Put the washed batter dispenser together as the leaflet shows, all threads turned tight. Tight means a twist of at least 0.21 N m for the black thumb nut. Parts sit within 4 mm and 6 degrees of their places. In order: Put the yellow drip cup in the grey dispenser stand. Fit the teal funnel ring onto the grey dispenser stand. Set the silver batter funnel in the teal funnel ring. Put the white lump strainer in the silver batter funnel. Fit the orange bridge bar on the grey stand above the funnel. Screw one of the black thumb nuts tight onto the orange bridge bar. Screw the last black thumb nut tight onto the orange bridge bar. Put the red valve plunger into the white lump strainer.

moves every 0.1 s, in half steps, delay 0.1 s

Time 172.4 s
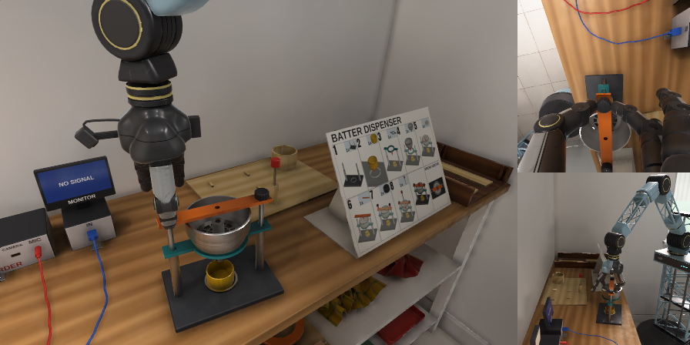C528 R461575358500600500475500597021t500476676i530597676m500521678r470597676e551435337

R502498499500596497500
R502498499500596497500
R502498499502594499500
R503498500502594499500
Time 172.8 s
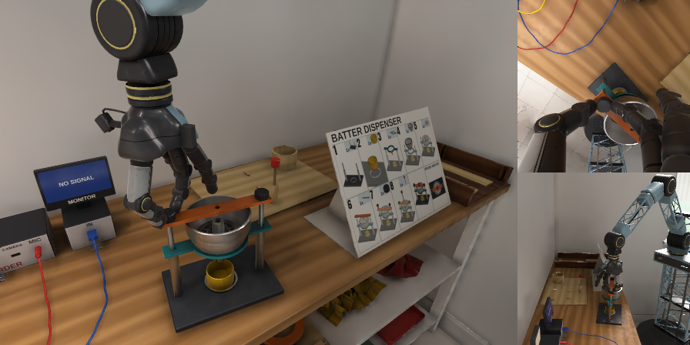C528 R461574358500600500552500585021t500476676i530597676m500521678r470597676e548435326

R503498500500596500500
R503498500500594500500e492502469
R504498499502586499500
R503498500500572497500
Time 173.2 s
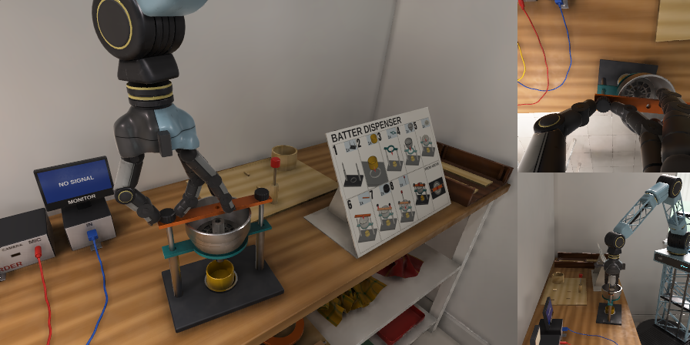C528 R461574358500600500594500533021t500475676i530597676m500520678r470597676e546436319

R503498500500542500500
R503498500500514500500
hold
hold
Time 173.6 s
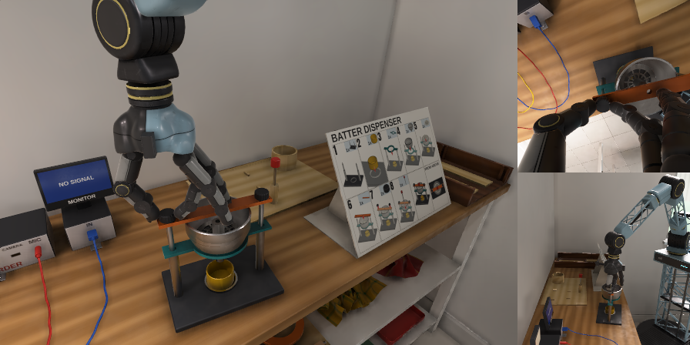C528 R461574358500600500599500514021t500475676i530597676m500520678r470597676e545437316

R503496500t500511497m500486495
R503494500t500504499m500495499
R503492500t500499500m500501500
R503488500500494500500
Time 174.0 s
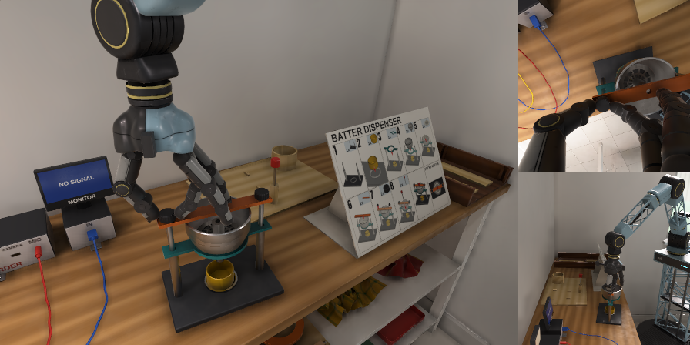C528 R461574358500600500599500514024t500474676i530597676m500521678r470597676e545436316

R503488500500470500500t500500499
R501492502500440500500t500500499m500501500
R500496503498420501500t500497500i500503498m500504500r500503498
R498498501498410501500t500495500i500511494m500506500r500511494
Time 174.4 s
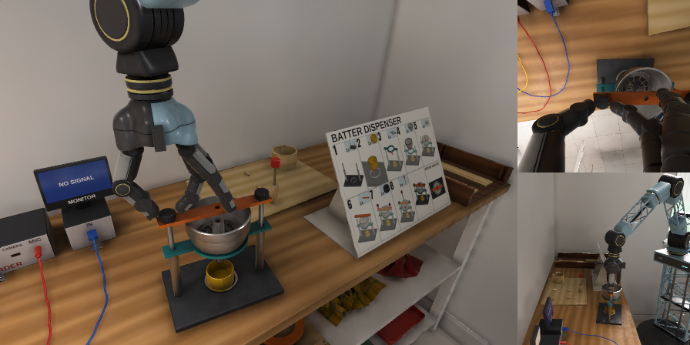C528 R461572358501600500587500550026t500473676i530597676m500522678r470597676e547435320

R500500500500404503500t500497500i500517490m500506500r500517490
R500500500500404503500t500498500i500516490r500516490
R500500500500404500500i500514490r500514490e514498545
R498500501500404500500i500511491r500511491
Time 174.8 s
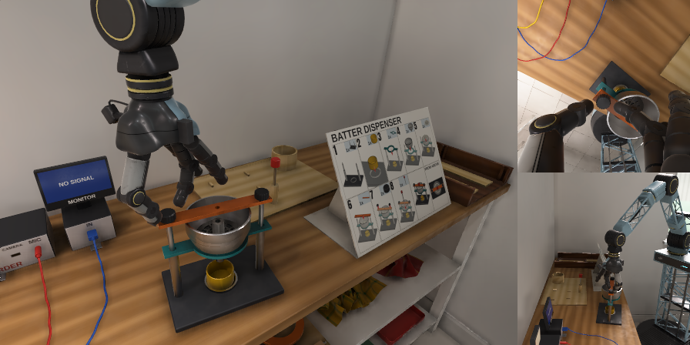C528 R461572358500600500533500595034t500470676i530616664m500528678r470616664e550434329

R498500501498406501500i500508493r500508493
R499500498498406501500
R499500498498406501500i500505496r500505496
R498500501498404501500
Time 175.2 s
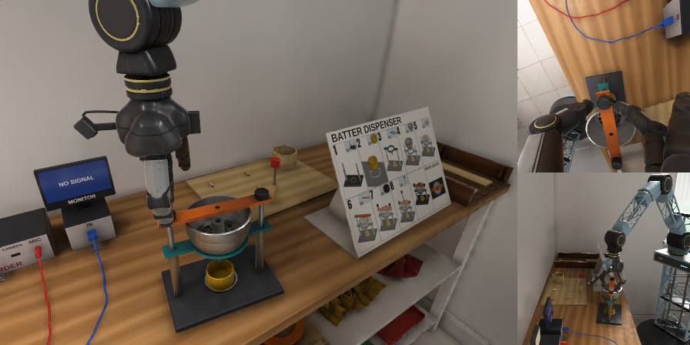C528 R461572358500600500463500593035t500470676i530622660m500528678r470622660e552434337

R500500500500404500500i500503497r500503497
R500500500500406500500
R499500498498406501500
R500500500498406501500
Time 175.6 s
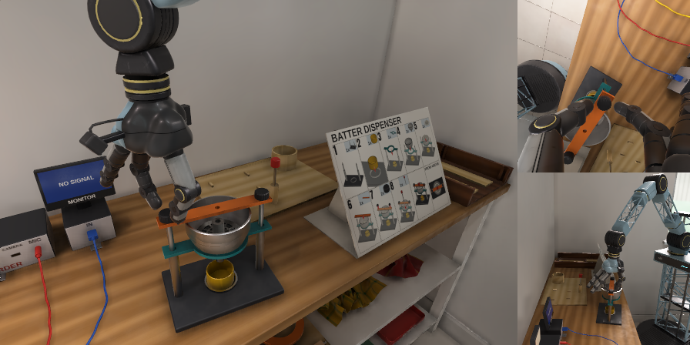C528 R460572358501600500416500554035t500470676i530624657m500528678r470624657e554435343

R500500500498404501500
R499500498500404500500e511510544
R500500500500406500500
R500500500498406501500
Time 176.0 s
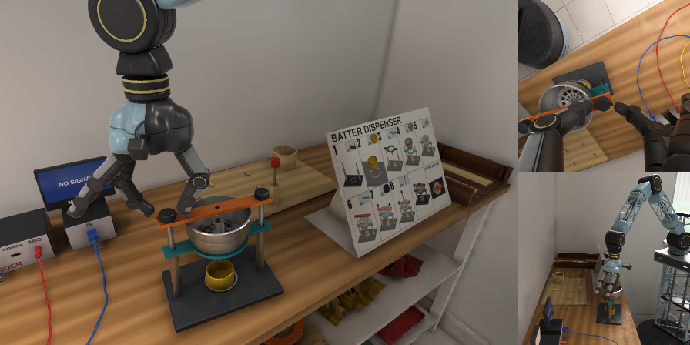C528 R460573358501600500403501477035t500470676i530625657m500528678r470625657e556437354

R502500499498406501500
R502500499500406500500
R502500499500406500500
R500500500498404501500
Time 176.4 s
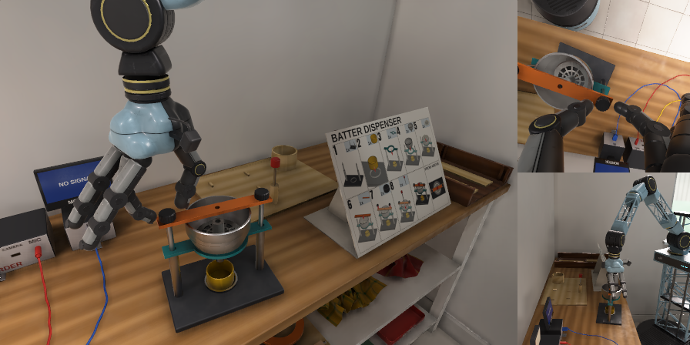C528 R461573357501600500441500419035t500470676i530625657m500528678r470625657e558440362

R500500500498404501500e512520546
R501500502501406502500
R501500502501406502500
R502500499500406500500
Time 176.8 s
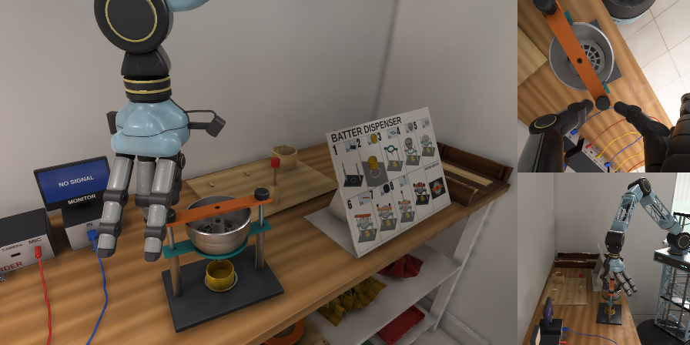C528 R461573357500600500509500400035t500470676i530625657m500528678r470625657e561444371

R503502500500406500500e509530546
R500502500500406500500
R501502502500406500500
R500504500498410501500
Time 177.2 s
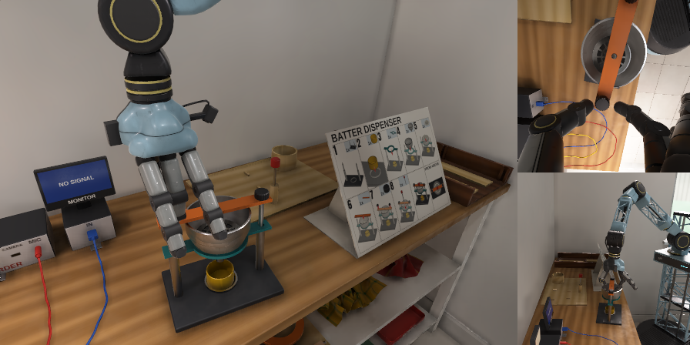C528 R461573358500600500565500424035t500470676i530625657m500528678r470625657e562449378

R500508500500418500500
R501510502500430500500
R500506500500458500500
hold
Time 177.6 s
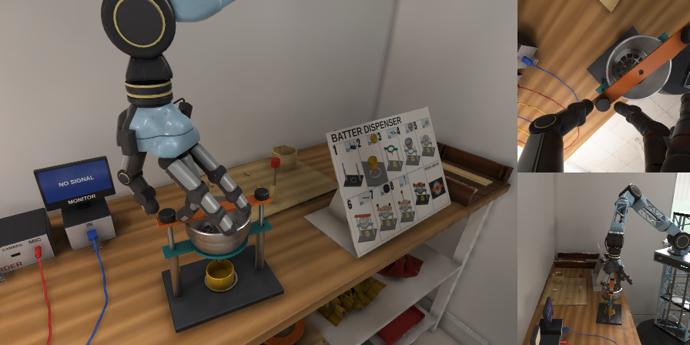C528 R461575358500600500596499473035t500470676i530625657m500528678r470625657e563456385

hold
hold
R500500500t500504500m500497500
R500502500t500507500m500493500
Rt500505500m500490500
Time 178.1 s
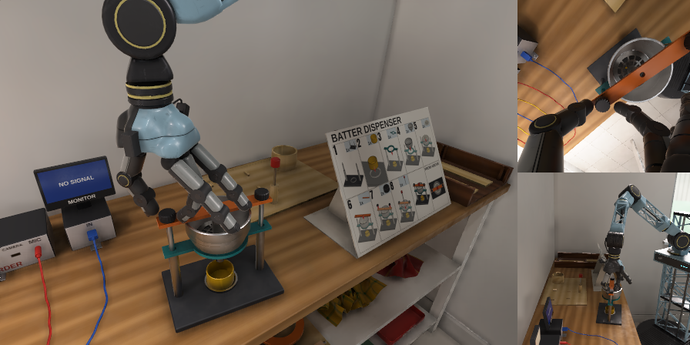C528 R461575358500600500596500473032t500471676i530625657m500527678r470625657e563456385

R500500500500504500500t500502500m500495500
R502500499500528500500t500499500m500495500e499494496
R502500499500556500500t500506498i500498502m500493497r500498502
R500500500500576500500t500511496i500493506m500486494r500493506
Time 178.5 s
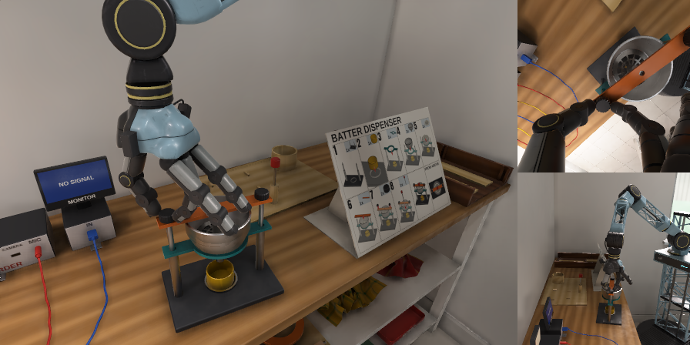C528 R461575357500600500592500460024t500473676i530625657m500521678r470625657e563454384

R500500500500588500500t500516495i500493506m500481492r500493506
R500500500499592498500i500492506r500492506
R499500498499592498500i500492506r500492506
R500498497500592500500i500492506r500492506e492476463
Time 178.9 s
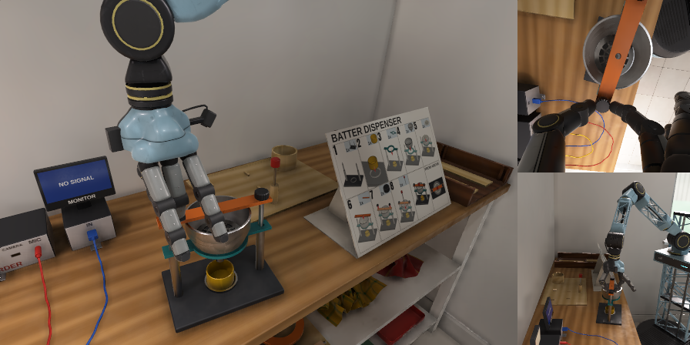C528 R461575358500600499549499413021t500475676i530616664m500520677r470616664e561448375

R502498499502594499500i500492505r500492505
R502500499499596498500i500492505r500492505
R500500497499596498500i500492505r500492505
R502498499500596500500i500492505r500492505
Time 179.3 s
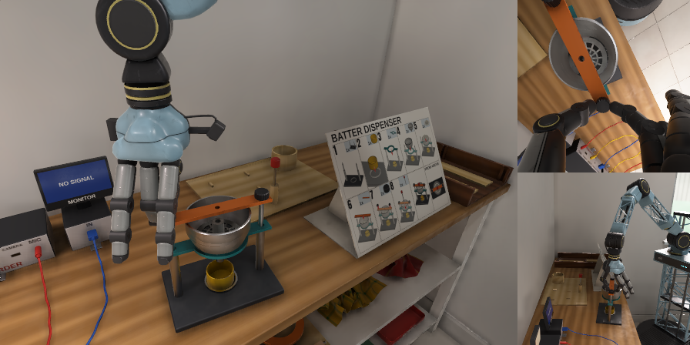C528 R460575358500600499480499402021t500475676i530606670m500520677r470606670e559443367

R502500499502596499500i500493504r500493504
R502500499502598499500
R502500499499598498500e491488464
R502500499499596498500
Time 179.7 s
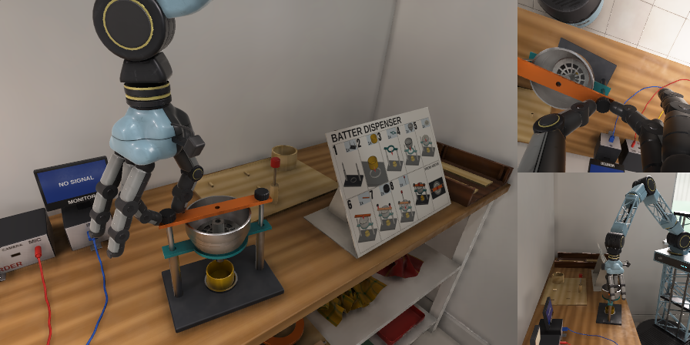C528 R460575358500600500420500440021t500475676i530599675m500520678r470599675e556439358

R502500499500596500500i500498501r500498501
R500500497502596499500
R500500497500596500500
R502500499500596500500
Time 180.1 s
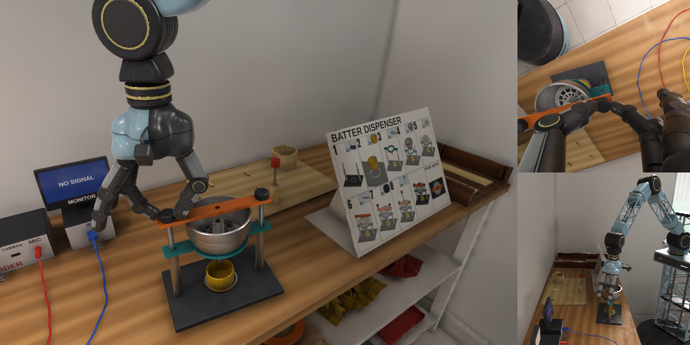C528 R460575358500600500400500498021t500476676i530598675m500521678r470598675e555438351

R502498499500594500500
R502500499500584497500
R502500499499564498500e494498479
R502500499500534500500
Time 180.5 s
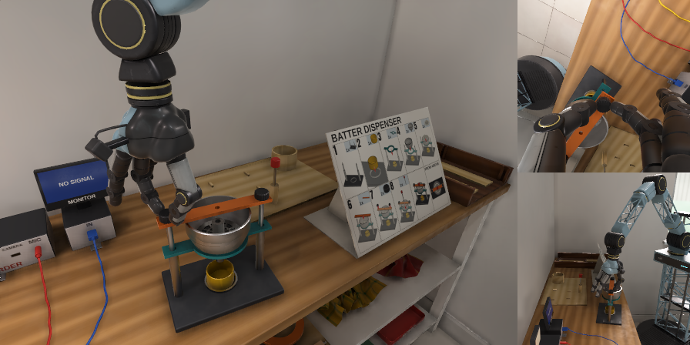C528 R460574358500600500421500562022t500476676i530597676m500521678r470597676e553436343

R502500499500512500500
hold
Rt500512496i500499500m500479492
Rt500508497m500486495
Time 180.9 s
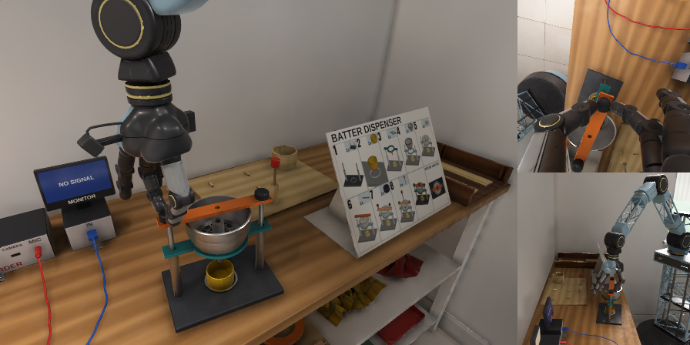C528 R461574358500600499432501573022t500476675i530597676m500522678r470597676e552436341

Rt500502499i500501500m500497499
R500498500t500499500i500501500m500501500
R498500501
Rt500499500
R498502501t500499500m500501500
R498502501t500496500m500503500
Rt500494500i500511494m500505500r500511494
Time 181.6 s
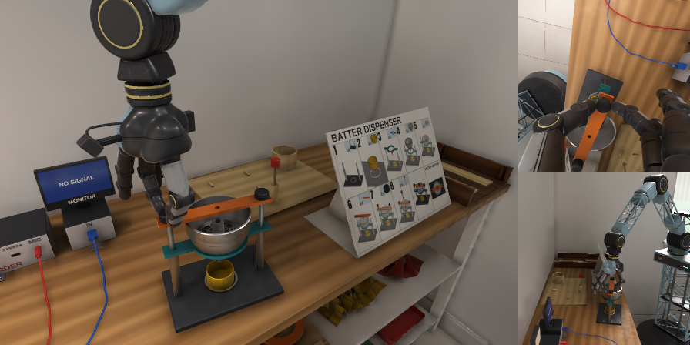C528 R460574358500600499432501573025t500474676i530598676m500523678r470597676e552436342

R500502500t500494500i500515491r500516490
Rt500498500i500515491r500516490
Ri500513491r500515490
Rt500503500i500514489m500497500r500514489
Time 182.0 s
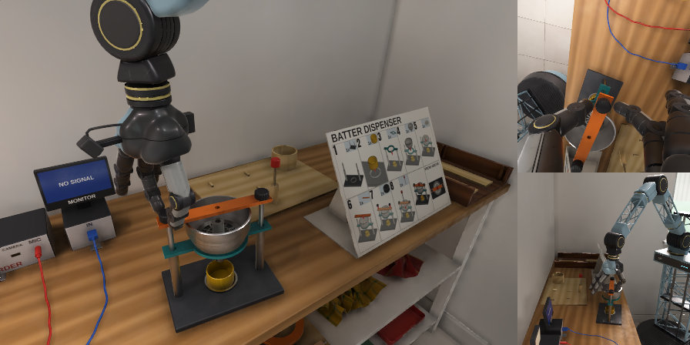C528 R460575358500600499432501573036t500469676i530613667m500528678r470613666e552436342

R500500500t500506500m500494500
R497502500t500509500
Rt500505500m500494500
Rt500499500m500494500
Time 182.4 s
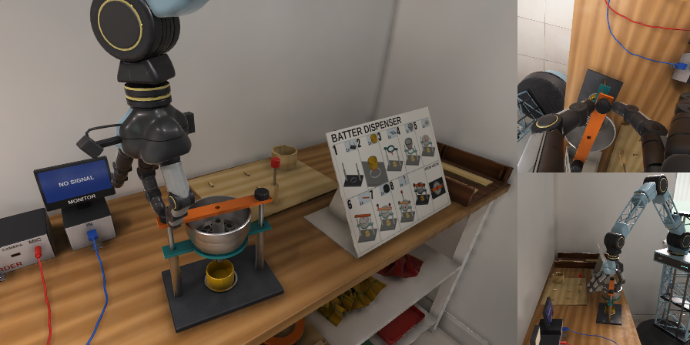C528 R460575358500600499432501573026t500474676i530623658m500523678r470624657e552436342

Rt500508497i500500499m500488495r500498501
R500500500500504500500t500521492i500497503m500471486r500494505
R500500500500516500500t500532485i500493505m500457475r500493506
R500498500500530500500t500533484i500492506m500456474r500492506
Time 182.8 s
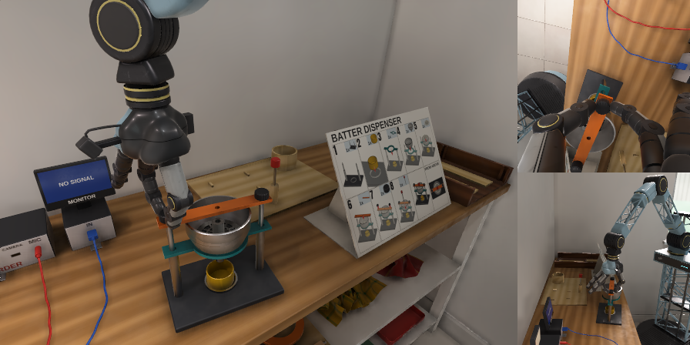C528 R460575358500600499434501575021t500475676i530620661m500520677r470621660e551436341

R501498502500542500500i500492506r500492506
R501498502500548500500i500492505m500455474r500492506
R501498502502552499500i500492505r500492505
R500498500502550499500i500492505r500492505
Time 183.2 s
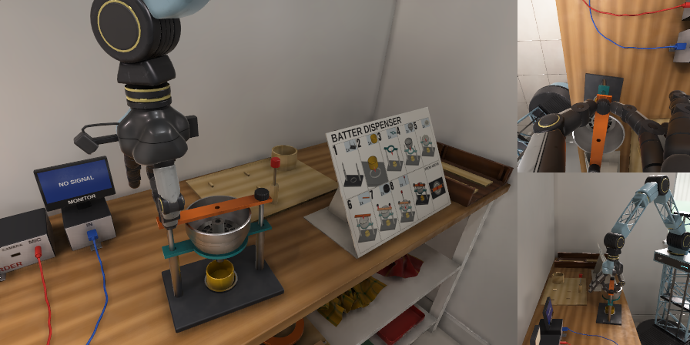C528 R460575358500600499460500591020t500476675i530610668m500520677r470612667e550436337

R500498500500544500500i500492505r500492505
R501498502500534500500i500492505r500492505
Ri500494503r500492504
R506500501499506498500
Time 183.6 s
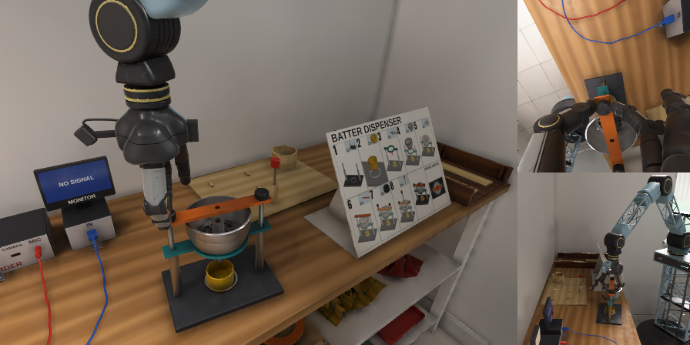C528 R459575358500600500485500599019t500477675i530602673m500519677r470603673e550436334

Ri500498501r500495502
Ri500497501m500455473r500497501
Rt500521492i500498501m500469485
Rt500505499i500501500m500492498r500501500
Rt500499500i500502499m500500501r500502499
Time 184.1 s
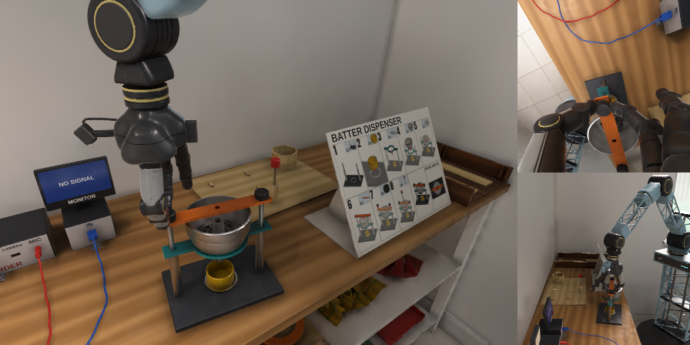C528 R459575358500600500488500599019t500477675i530596676m500520677r470595676e549436334

Rm500501500
Rt500500499
Rt500500499m500500499r500501500
Rt500497499m500502499
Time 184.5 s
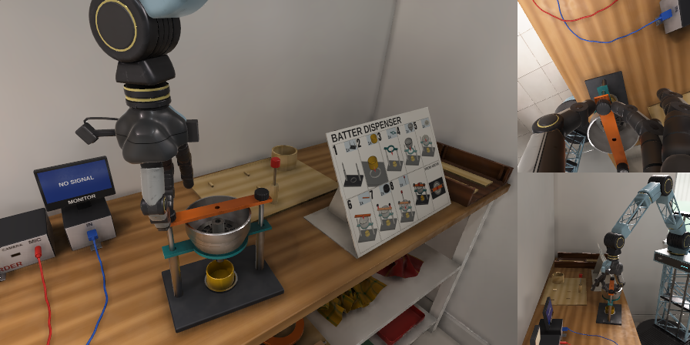C528 R460575358500600499488501599025t500474675i530598675m500523678r470597675e549436334

Rm500502499
hold
Rt500499500i500502499r500501499
Rt500500501i500514492m500502501r500514492
Rt500500501i500518489m500502501r500517490
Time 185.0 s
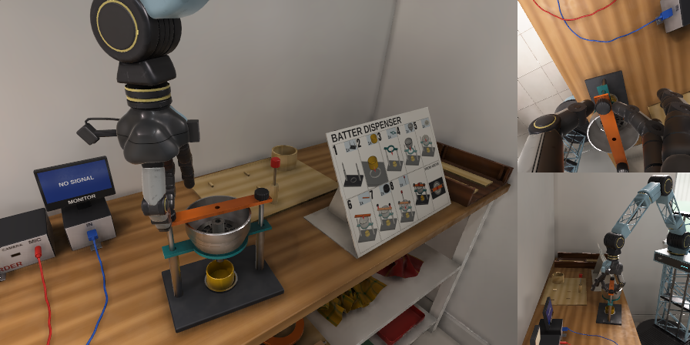C528 R460575358500600499488501599029t500472674i530599674m500524677r470599674e549436334

Ri500516489r500516490
Rt500499501i500513490r500514490
Ri500510492m500501500r500510492
R500498500500494500500t500498500m500502500r500507494
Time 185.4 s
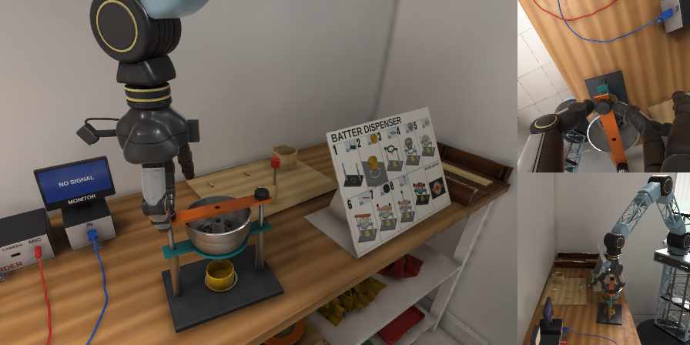C528 R460575358500600499488501599031t500471675i530617663m500526678r470617663e549436334

R501496502500478500500t500499500
R501496502500460500500
R500498500500446500500i500501499r500501499e508500527
R500500500501440502500
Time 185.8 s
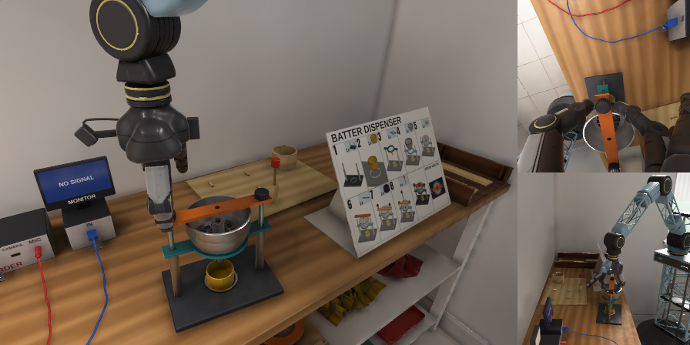C528 R460575358500600500467501595034t500470676i530624658m500528678r470624657e550436337

R500500500498446501500
R500498500498458501500
R500498500500478500500
hold
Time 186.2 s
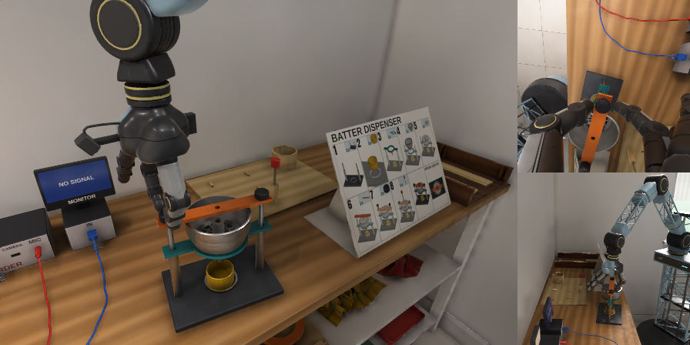C528 R460575358500600500436500577034t500470676i530624657m500528678r470625657e552436341

R500500500
hold
hold
hold
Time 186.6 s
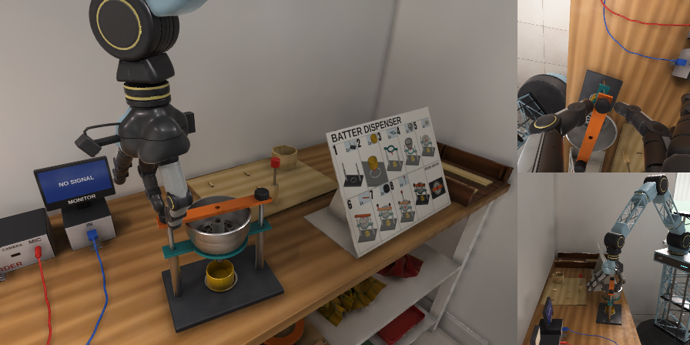C528 R460575358500600500435500576034t500470676i530624657m500528678r470625657e552436341

Rm500499500
R500502500t500504500m500496500
Rt500507500m500495500
Rm500495500
Rt500499500m500495500
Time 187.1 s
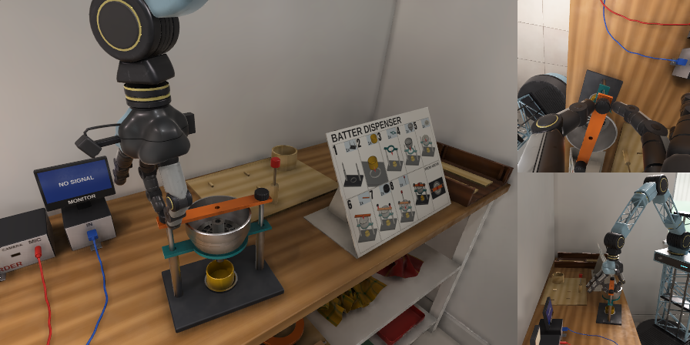C528 R460575358500600500436500577027t500473676i530624657m500524678r470625657e551436341

R500500500500502500500m500495500
R500500500500512500500t500507498i500499501m500492497r500499501
R500500500500522500500t500521493i500494505m500475489r500494505
R502500499500532500500t500530487i500493506m500460478r500493506
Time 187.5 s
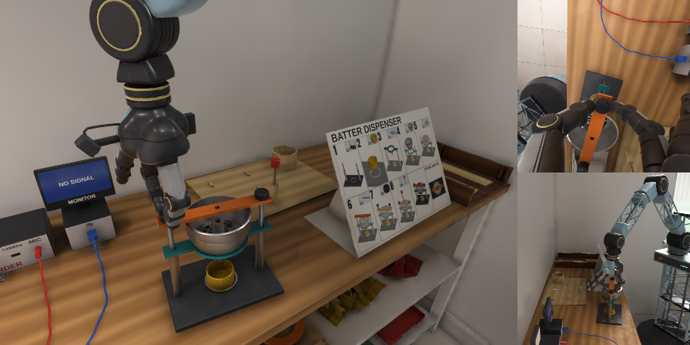C528 R460575358500600500440500580023t500474676i530624657m500520678r470624657e551436341

R501500502500540500500t500524490i500492506m500467483r500492506
R502500503500542500500t500516494i500492506m500475489r500492506
R501500502500542500500t500519493i500492506m500471487r500492506
R501500502500538500500t500522491i500492505m500467484r500492505
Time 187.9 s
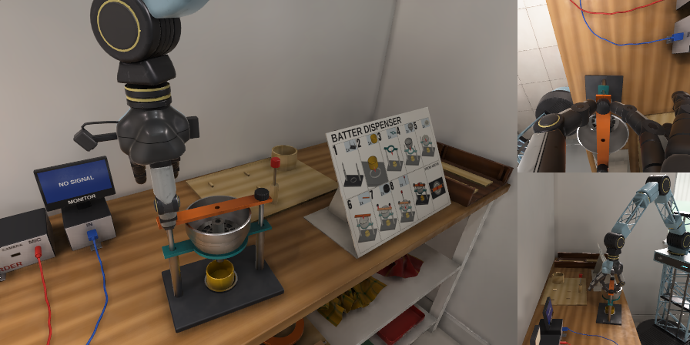C528 R460575358500600500469500595021t500476675i530613666m500520677r470613666e550436336

R500500500500530500500t500524490i500492505m500464482r500492505
R500500500500516500500t500527488i500492505m500460478r500492505
Rt500530486i500492505m500456475r500492505
Rt500531485i500492504m500455473r500492505
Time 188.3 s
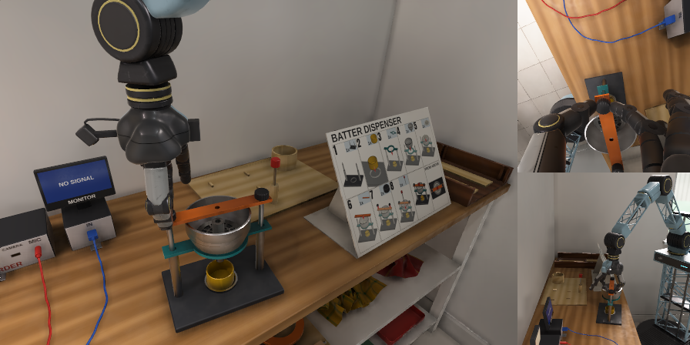C528 R460575358500600500481500598020t500476675i530603672m500520677r470603672e550435335

Ri500493503r500494503
Rt500524490i500497502m500465482r500497501
Rt500508497i500502499m500487495r500502499
Rt500499500i500504498m500500501r500504498
Rm500501500
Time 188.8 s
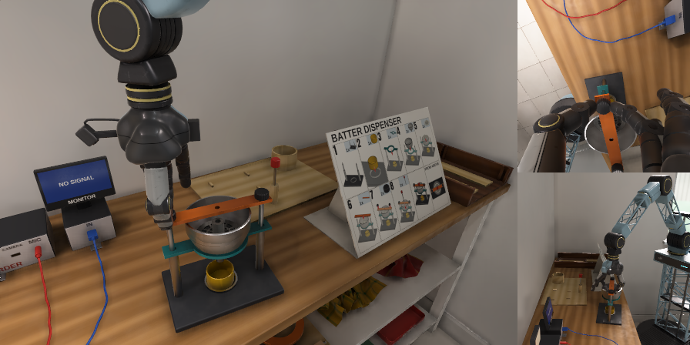C528 R460575358500600500481500598021t500476675i530598675m500520677r470598675e550435335

Rt500499500
R500500500
R500500500500502500500t500498500m500502500
Rt500497500m500503500
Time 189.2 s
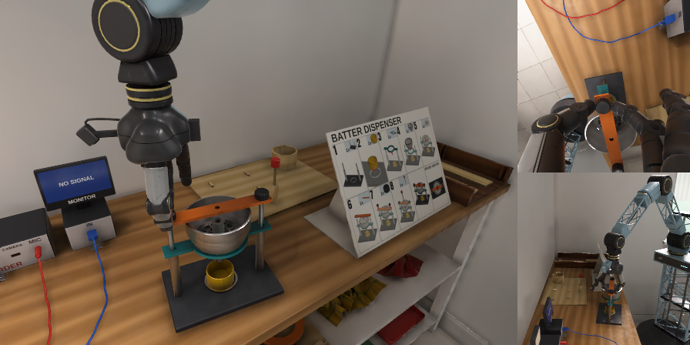C528 R460575358500600500482500598026t500473676i530601673m500522678r470601673e550435335

hold
Ri500505498m500502500r500505497
Rt500500499i500513492m500502500r500514491
Rt500501500i500516489r500516489
Rt500500501i500514490r500515489
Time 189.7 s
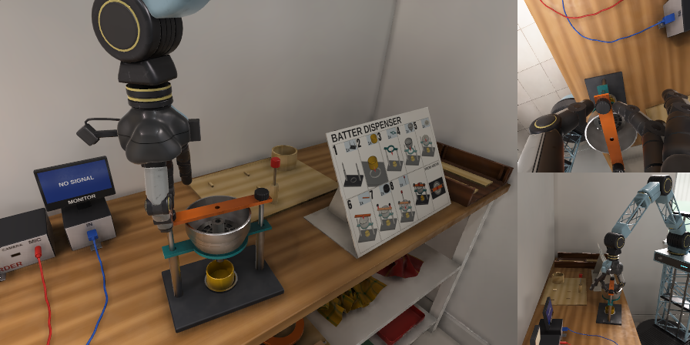C528 R460575358500600500482500598031t500471675i530609669m500526678r470610668e550435335

Ri500511492m500501500r500511492
Ri500507494
R500498500t500499500m500502500r500504497
R500490500t500495499i500502498m500505500
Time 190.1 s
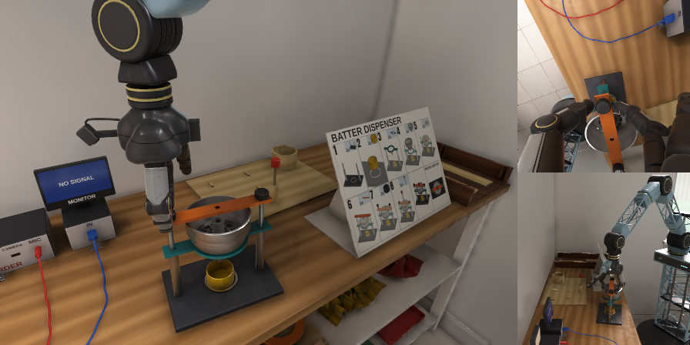C528 R460575358500600500482500598033t500471676i530623659m500527678r470624658e550435335

R501480502
R507466510500500503500
R515460524498498507500
R534468552498496514500
